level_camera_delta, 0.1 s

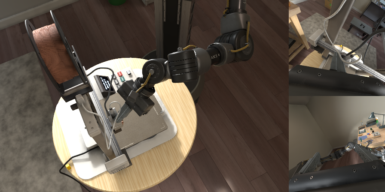R -145 387 696, 77 7 -63, -63 24 -74, 110. L -137 757 323, -63 64 -44, -65 -14 74, 0. Camera 1008, -6 88 47, 100 7 0

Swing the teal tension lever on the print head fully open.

R501500500 L498499505500500500501
